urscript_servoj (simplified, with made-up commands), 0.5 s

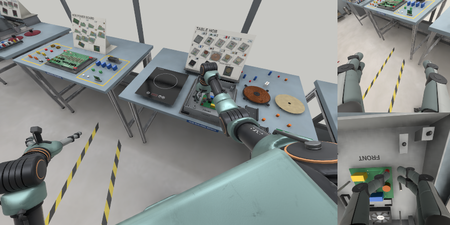R joints 40 23 57 17 -99 -57, 588 -440 907, 0 -1 -100, 71 70 -1, 15, tips 0 -17 145, 12 15 147, -12 15 146. L joints -6 14 138 0 -80 90, 508 294 1067, 80 13 -59, -2 -97 -24, 126, tips 0 75 145, 12 -74 147, -12 -74 147. Torso joints 782. Base. Head -22 52. Camera 120 -28 1537, 57 -23 -79, -37 -93 0
right: servoj([0.6927, 0.3972, 0.9922, 0.2959, -1.7200, -0.9990])
right: rq_move(224)
right: set_thumb([0.000, -0.017, 0.145])
right: set_index([0.012, 0.015, 0.147])
right: set_middle([-0.012, 0.015, 0.146])
left: servoj([-0.0988, 0.2523, 2.4148, 0.0011, -1.3933, 1.5794])
left: rq_move(0)
left: set_thumb([0.000, 0.075, 0.145])
left: set_index([0.012, -0.074, 0.147])
left: set_middle([-0.012, -0.074, 0.147])
set_torso([0.782])
set_base([0.000, 0.000, 0.0000])
set_head([-0.3842, 0.9083])

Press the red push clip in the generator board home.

right: servoj([0.6847, 0.4081, 1.0295, 0.3182, -1.7464, -0.9921])
right: rq_move(225)
right: set_thumb([0.000, -0.017, 0.146])
left: servoj([-0.1007, 0.2530, 2.4195, 0.0007, -1.3952, 1.5801])
set_base([0.000, 0.000, 0.0002])
